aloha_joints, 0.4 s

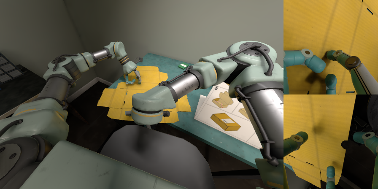R joints 102 -3 -97 132 -141 101 122, 316 97 24, 36 19 -91, -91 28 -30, 90, tips 0 -53 146, 45 27 147, -46 26 147. L joints 83 42 -84 73 -87 96 -114, 551 183 15, -15 -60 -78, -32 -72 62, 9, tips 0 0 146, 16 -9 108, -17 -9 108. Torso joints 250. Base. Head 17 49. Camera 98 26 443, 63 19 -75, 30 -96 0
[1.455, 0.731, -1.464, 1.268, -1.522, 1.675, -1.986, 0.07, 0.000, 0.000, 0.146, 0.016, -0.009, 0.108, -0.017, -0.009, 0.108, 1.773, -0.058, -1.696, 2.306, -2.467, 1.769, 2.124, 0.63, 0.000, -0.053, 0.146, 0.045, 0.027, 0.147, -0.046, 0.026, 0.147, 0.250, 0.000, 0.000, 0.000, 0.300, 0.851]

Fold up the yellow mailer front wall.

[1.445, 0.726, -1.469, 1.264, -1.527, 1.665, -1.982, 0.07, 0.000, 0.000, 0.146, 0.016, -0.009, 0.108, -0.017, -0.009, 0.108, 1.748, -0.025, -1.724, 2.221, -2.467, 1.710, 2.043, 0.63, 0.000, -0.053, 0.146, 0.045, 0.027, 0.147, -0.045, 0.027, 0.147, 0.249, 0.000, 0.000, 0.000, 0.300, 0.851]
